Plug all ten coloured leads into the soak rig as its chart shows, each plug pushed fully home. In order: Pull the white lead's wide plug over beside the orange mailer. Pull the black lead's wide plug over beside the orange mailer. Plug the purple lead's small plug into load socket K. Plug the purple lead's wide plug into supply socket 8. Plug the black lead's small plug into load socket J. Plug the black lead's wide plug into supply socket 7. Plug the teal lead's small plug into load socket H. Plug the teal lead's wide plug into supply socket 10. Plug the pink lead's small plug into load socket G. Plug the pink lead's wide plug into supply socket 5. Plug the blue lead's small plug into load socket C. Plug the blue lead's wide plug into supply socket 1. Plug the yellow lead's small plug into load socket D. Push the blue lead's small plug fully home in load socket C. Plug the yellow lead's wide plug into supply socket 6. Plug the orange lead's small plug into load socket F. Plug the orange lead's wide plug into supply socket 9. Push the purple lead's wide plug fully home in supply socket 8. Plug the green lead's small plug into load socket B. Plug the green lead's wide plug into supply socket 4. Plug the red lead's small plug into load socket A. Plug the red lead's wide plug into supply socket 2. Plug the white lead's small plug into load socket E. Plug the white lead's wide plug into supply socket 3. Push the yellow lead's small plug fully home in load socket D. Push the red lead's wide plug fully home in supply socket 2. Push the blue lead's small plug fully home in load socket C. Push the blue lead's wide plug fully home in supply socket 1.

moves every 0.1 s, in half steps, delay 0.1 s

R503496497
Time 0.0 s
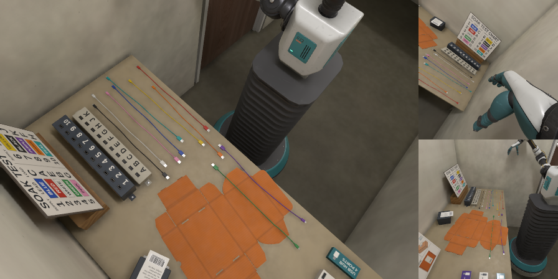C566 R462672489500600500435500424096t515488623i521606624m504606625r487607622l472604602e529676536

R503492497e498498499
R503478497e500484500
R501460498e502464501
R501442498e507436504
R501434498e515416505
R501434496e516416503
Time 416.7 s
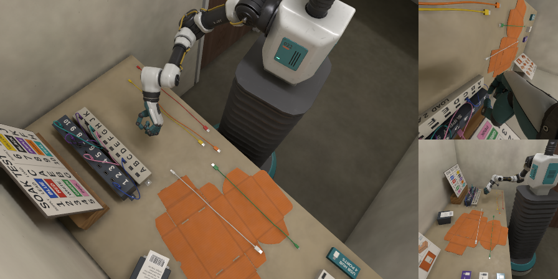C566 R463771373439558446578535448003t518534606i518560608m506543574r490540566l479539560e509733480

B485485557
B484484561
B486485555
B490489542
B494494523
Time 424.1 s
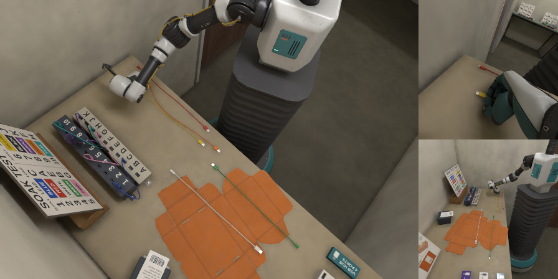C566 R440808454476595522567500575000t518538605i519553606m506543573r490540565l478539559e493733468

R503480500t500504499i500497499m500500497r500500497l501501497
R502472497m500500497r500500497
R503464500t500502499i500498499m500500497r500500497l500500498
R503456500t500502499m500500497r500501498l500501498
R500446500m500501498
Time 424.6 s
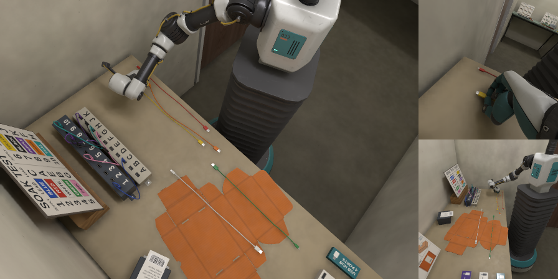C566 R440804454476595522567500574000t518538606i519553607m506544568r490540560l479540555e491729471

R501444498r499502500
R500450500
R503462500t500503499i500497499r499501500
R503476500m500500499r500501499
Rt500502499i500498499r500500499
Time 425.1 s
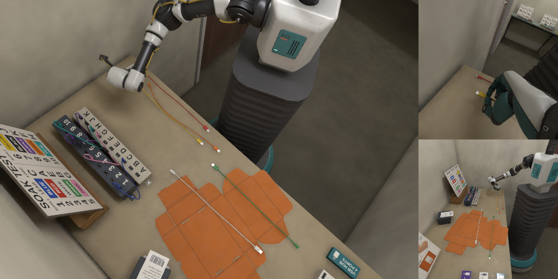C566 R440793454475594522567500575000t518538606i519553608m506544566r490542559l479541553e484718477

Ri501497499m500499500
Rt500503499m500500501
Rl500500501
hold
hold
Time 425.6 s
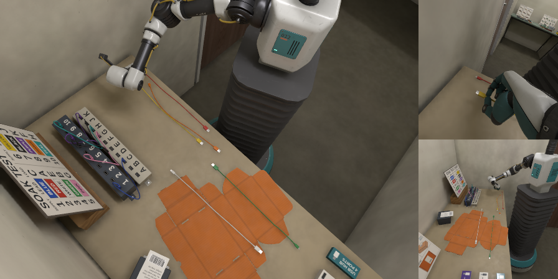C566 R440792454476595522567500574000t518538606i520552608m506544566r490542559l479541553e483716478

R499500472489508504500
R497502443477516508500
R494502421470522510500
R496500415468522509500
R496496412467524508500i500497498r500500501
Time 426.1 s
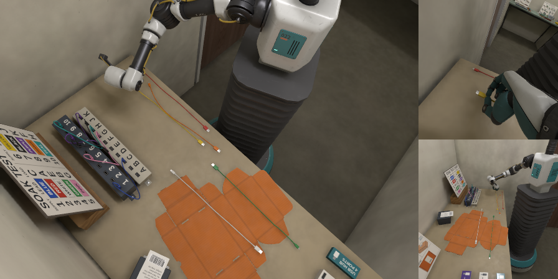C566 R439793445474596513572511568000t518538606i520552608m506544567r490542559l478541554e482716476

R496492412465524506500
R494486411465524506500t500504498
R494484411466524505500i500496497m500500499r500500499l501500499
R493480410468526503500r500501498
R494476411467526500500i501497498r500500499
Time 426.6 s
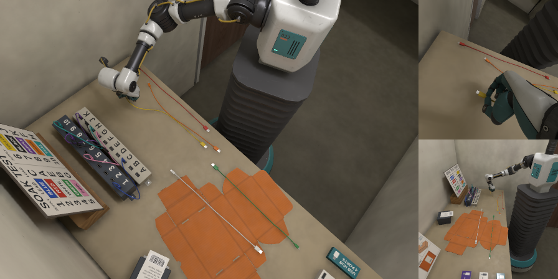C566 R438792424469595493583530547000t518538606i519552608m506544566r490542559l478541554e480716471

R495472409467526500500
R495466409467526500500
R496462412468526499500i500496498
R496458412468526496500t500505498i500495497m500500499r500501499
R496456415468526496500i501495497m500500498r500501498l500501499
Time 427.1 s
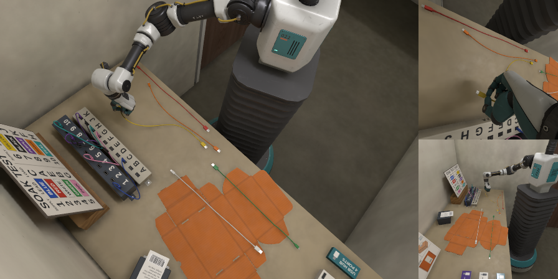C566 R436786402465591476590539520000t518538606i519553608m506544566r490542559l479541553e479715466

R497456420469524494500
R497456430472522494500t501504498i501496498l500500499
R496460442476518495500t500503498m500500501r500500501l500499500
R499474464m500500502l500499501
R502486484493504500500r500499502
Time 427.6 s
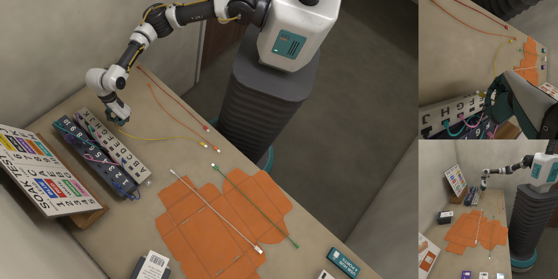C566 R434776384463585463593537493000t518539606i519553608m506544564r490543557l478541552e477713463

Ri500497498m500500502
Rl501500501
hold
hold
hold
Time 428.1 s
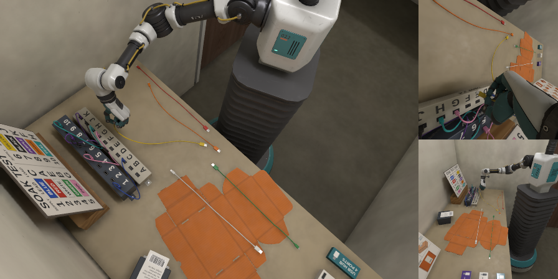C566 R434775382463584461593536491000t517538606i519553608m507544567r490542559l479541554e477713463

R502498501
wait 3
R506498499
R508496496 B500499499
R512496487500498500500 B500498496
R517496478500496500500 B500496492
R523498469500494500500 B500494489
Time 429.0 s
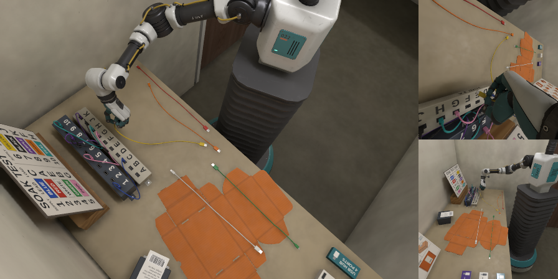C566 R434775382463584461593536491000t517538606i519553608m507544567r490542559l479541554e477714463

R528498461500494500500 B500492486
R534498456500494500500 B500491483
R540498450500492500500 B500489481
R543496444500492500500 B500488479
R546496437500490500500 B499488477
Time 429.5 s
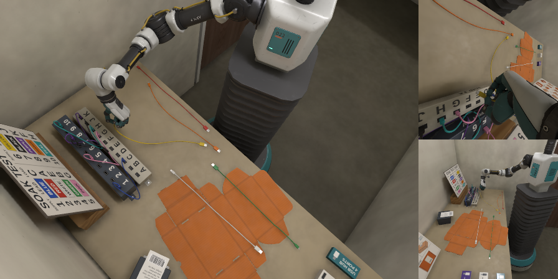C566 R434775383463584461593536490000t517538606i519553608m507544567r490542559l479541554e478722462

R548496436500490500500 B499487476
R552496435500490500500 B500487476
R549496436500490500500 B500487476
R547498437500490500500 B499488477
R544496440502490501500 B499488478
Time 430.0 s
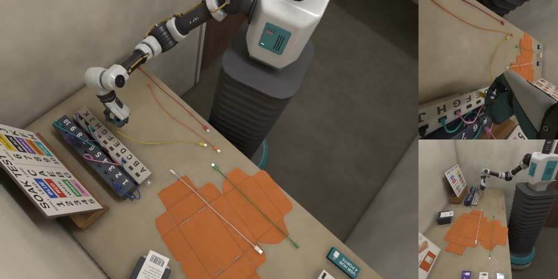C566 R434775383463585461593536490000t517538606i519553608m507544567r490542559l479541554e481732459

R542496445502492501500 B500489479
R540494448500492500500 B500489481
R535496455500494500500 B500491484
R530496461500494500500 B500492486
R524498471499496502500 B500494489
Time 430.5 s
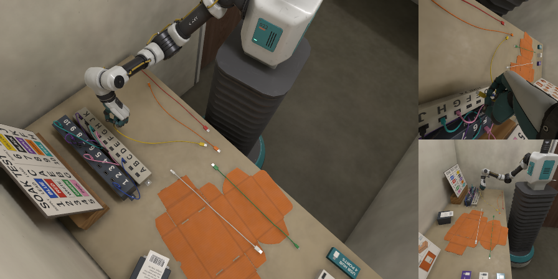C566 R434775383463585462593536490000t517538606i519553608m507544567r490542559l479541554e484737455

R518496480499496502500 B500496493
R511496490 B500498496
R507496494
hold
hold
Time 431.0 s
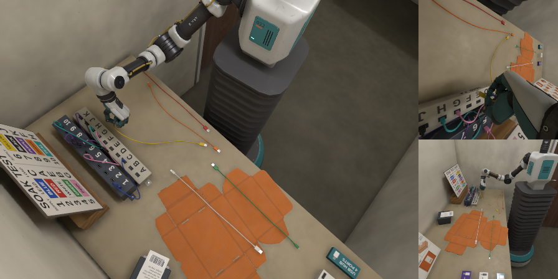C566 R434775383463584461593536490000t517538606i519553608m507544567r490542559l479541554e485738454

hold
hold
R509508480489510504500
R516518459478520506500
R521522446471526507500
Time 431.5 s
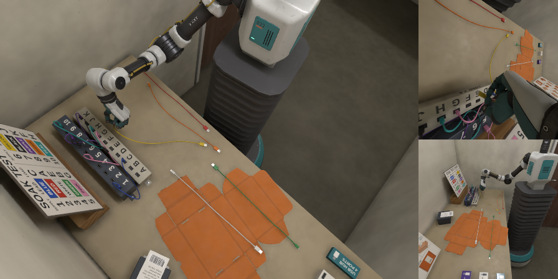C566 R434776381460583460592537486000t517538606i519553608m507544567r490542559l479541554e485739454

R520516448468526508500i501496497
R519512451467526505500t501505498i501495497m500500499l500500499
R519510456465526505500m500500498r499501498
R517504460465526505500t501506497i501494497l500501498
R517502461465526505500i501494496m500501498r500501498
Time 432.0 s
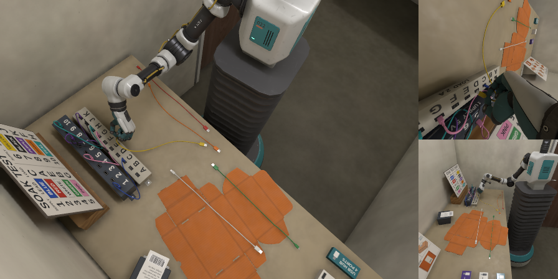C566 R438780369448569450584533458000t518538606i519553608m507544565r490542558l479541553e494745457

R511498464466524503500t501507497m500501498r500501498
R508502462467522501500t500506497l500500499
R494514463475516502500t501507497
R483532462484510502500t500506497
R480540472i501494497
